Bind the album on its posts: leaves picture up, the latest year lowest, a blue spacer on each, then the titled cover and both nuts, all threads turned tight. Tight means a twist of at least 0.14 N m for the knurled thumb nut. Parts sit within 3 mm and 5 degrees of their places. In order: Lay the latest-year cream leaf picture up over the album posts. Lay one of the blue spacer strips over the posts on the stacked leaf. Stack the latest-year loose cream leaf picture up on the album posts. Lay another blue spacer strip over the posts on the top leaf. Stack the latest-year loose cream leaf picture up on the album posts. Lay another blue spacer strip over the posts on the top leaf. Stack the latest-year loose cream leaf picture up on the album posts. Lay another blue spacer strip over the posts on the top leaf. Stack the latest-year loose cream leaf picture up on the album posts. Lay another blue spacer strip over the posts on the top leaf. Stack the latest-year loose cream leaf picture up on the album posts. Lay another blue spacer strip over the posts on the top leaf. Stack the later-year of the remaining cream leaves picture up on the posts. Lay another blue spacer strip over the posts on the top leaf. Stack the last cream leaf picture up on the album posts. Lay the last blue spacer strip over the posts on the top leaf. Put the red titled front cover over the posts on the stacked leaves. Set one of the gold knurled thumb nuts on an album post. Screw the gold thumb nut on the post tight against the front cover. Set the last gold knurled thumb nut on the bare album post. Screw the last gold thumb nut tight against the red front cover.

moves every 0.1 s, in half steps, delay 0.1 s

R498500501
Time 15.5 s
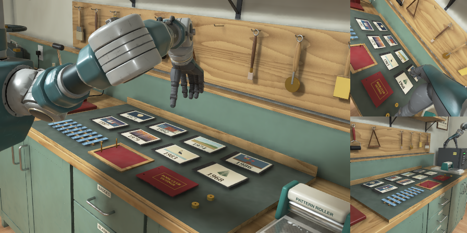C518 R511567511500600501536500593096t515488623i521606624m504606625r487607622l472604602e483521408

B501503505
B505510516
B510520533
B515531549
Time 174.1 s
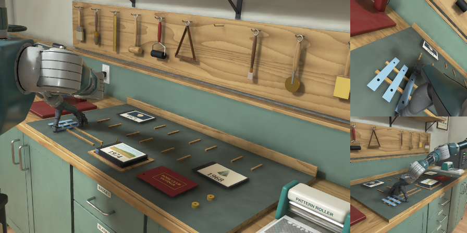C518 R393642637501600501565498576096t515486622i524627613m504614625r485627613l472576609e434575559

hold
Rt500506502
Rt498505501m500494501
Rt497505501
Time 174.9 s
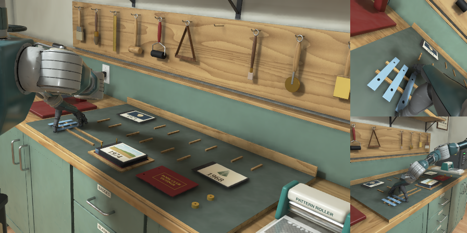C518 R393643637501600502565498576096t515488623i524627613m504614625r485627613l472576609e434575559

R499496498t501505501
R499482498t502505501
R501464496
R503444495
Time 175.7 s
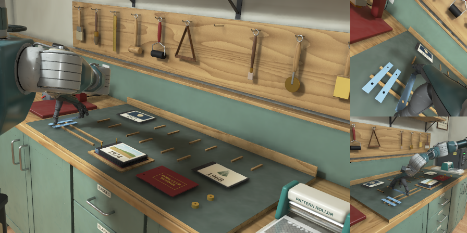C518 R395631636501600502565498576096t516488622i524627613m504614625r485627613l472576609e441570560

hold
hold
hold
hold
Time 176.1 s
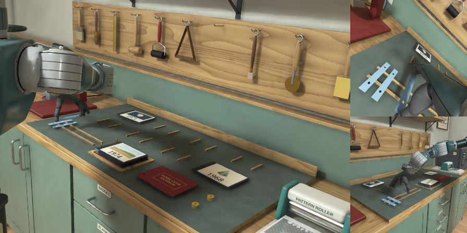C518 R396629635501600501565498576096t516488622i524627613m504614625r485627613l472576609e442570560

R511482487e519490501
R525468472e544482500
R553470447502500499500e583484491
R578488423
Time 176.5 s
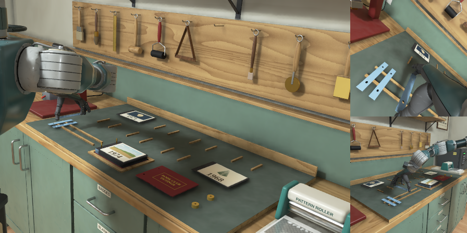C518 R398626632501600502565498576096t516488622i524627613m504614625r485627613l472576609e447568560

R598498407502500501500
R605500401
R606500399502498499500e627498436
R604500397e621490428
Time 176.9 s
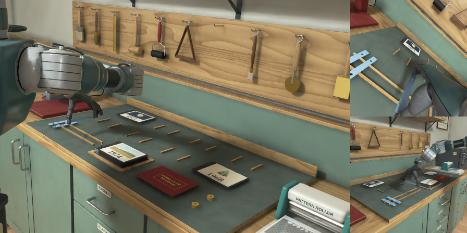C518 R417625616501600504565496576096t516488622i524627613m504614625r485627613l472576609e472568552

R602500400500498500500e614490417
R599500403500500500500e604488412
R583500420500500500500
R563502436500500500500
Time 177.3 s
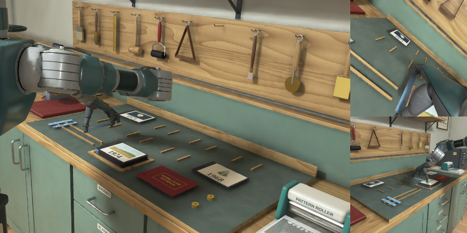C518 R438625596501600506564495577096t516488622i524627613m504614625r485627613l472576609e495566536

R540506457500498500500
R524508474
R511508488
R503508495
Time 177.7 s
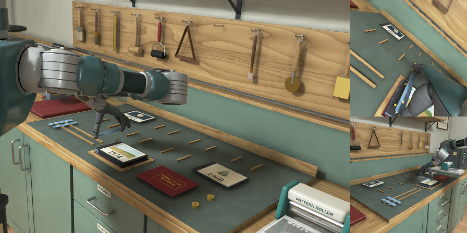C518 R448626586501600506563495577096t516488622i524627613m504614625r485627613l472576609e504565525

hold
hold
hold
R492510500497500497500
